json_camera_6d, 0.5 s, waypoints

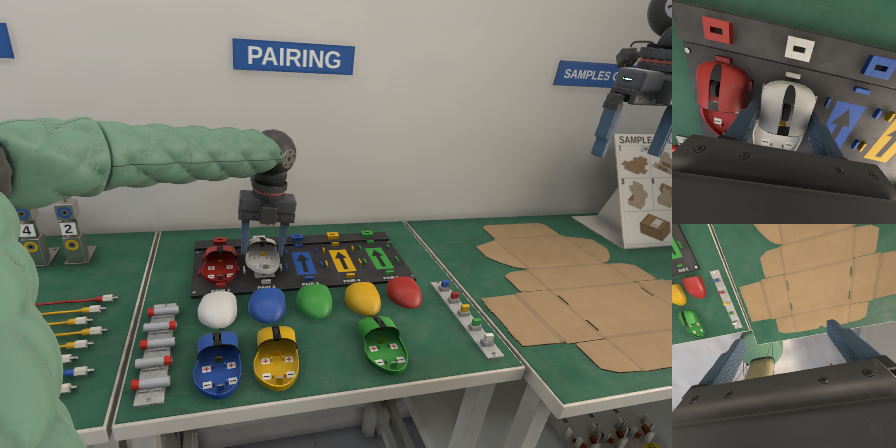R 480 -124 694, -8 89 44, 96 -5 27, 110. L -155 52 893, -17 90 39, 96 6 26, 63. Base. Camera 494, 8 -89 -45
{"right": {"position": [0.480, -0.124, 0.694], "rotation": [-0.266, -0.448, 0.853, 0.961, -0.051, 0.273], "gripper": 0.110}, "left": {"position": [-0.155, 0.052, 0.893], "rotation": [-0.211, -0.424, 0.881, 0.963, 0.064, 0.262], "gripper": 0.063}, "base": [0.000, 0.000, 0.000]}

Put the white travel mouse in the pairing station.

{"right": {"position": [0.480, -0.124, 0.695], "rotation": [-0.266, -0.448, 0.854, 0.961, -0.050, 0.273], "gripper": 0.110}, "left": {"position": [-0.155, 0.060, 0.899], "rotation": [-0.203, -0.423, 0.883, 0.965, 0.069, 0.254], "gripper": 0.056}, "base": [0.000, 0.000, 0.000]}
